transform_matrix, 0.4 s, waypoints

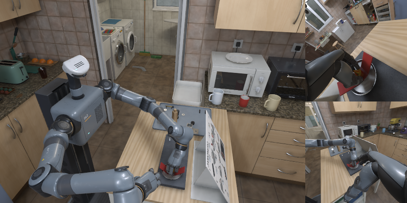R 546 -323 297, -49 43 -76, 66 75 0, 96, tips 17 -13 122, 29 106 123, 6 107 125, -18 107 121. L 619 -55 54, 0 1 -100, 18 98 1, 23, tips 18 -25 124, 25 -64 124, 6 -65 124, -13 -41 59. Base. Camera 756 -774 1005, -27 78 -56, 95 33 0
right matrix: -0.569 0.663 -0.486 0.546 0.508 0.748 0.427 -0.323 0.647 -0.004 -0.762 0.297; gripper: 0.096; thumb: 0.017 -0.013 0.122; index: 0.029 0.106 0.123; middle: 0.006 0.107 0.125; ring: -0.018 0.107 0.121
left matrix: -0.985 0.175 0.003 0.619 0.175 0.984 0.011 -0.055 -0.001 0.012 -1.000 0.054; gripper: 0.023; thumb: 0.018 -0.025 0.124; index: 0.025 -0.064 0.124; middle: 0.006 -0.065 0.124; ring: -0.013 -0.041 0.059
base: 0.000 0.000 0.000

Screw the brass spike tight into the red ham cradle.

right matrix: -0.570 0.663 -0.486 0.545 0.509 0.749 0.425 -0.321 0.645 -0.005 -0.764 0.299; index: 0.029 0.106 0.124
left matrix: -0.790 -0.613 -0.001 0.618 -0.613 0.790 0.006 -0.055 -0.003 0.005 -1.000 0.055; gripper: 0.011; thumb: 0.018 -0.038 0.121; index: 0.025 -0.061 0.123; middle: 0.006 -0.062 0.123; ring: -0.013 -0.041 0.066
